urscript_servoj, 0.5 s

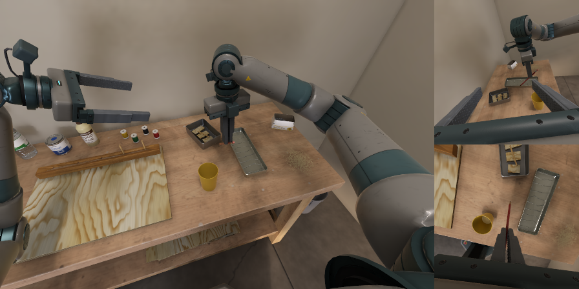R joints 72 35 -60 110 -97 115 63, 560 -190 203, -4 -3 -100, 12 -99 3, 6. L joints 50 24 -15 119 -100 88 -16, 600 61 380, 31 -84 -44, -95 -27 -14, 128. Torso joints 802. Camera 134 -24 648, 67 -20 -72, -29 -96 0
servoj([1.2522, 0.6100, -1.0474, 1.9169, -1.6926, 2.0132, 1.0976]) # right
rq_move(244) # right
servoj([0.8755, 0.4220, -0.2613, 2.0781, -1.7396, 1.5278, -0.2745]) # left
rq_move(0) # left
set_torso([0.802])

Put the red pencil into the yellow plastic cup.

servoj([1.4543, 0.4578, -1.2929, 1.7322, -1.2190, 1.9919, 1.2185]) # right
rq_move(255) # right
servoj([0.8839, 0.4213, -0.2613, 2.0765, -1.7366, 1.5312, -0.2693]) # left
set_torso([0.799])
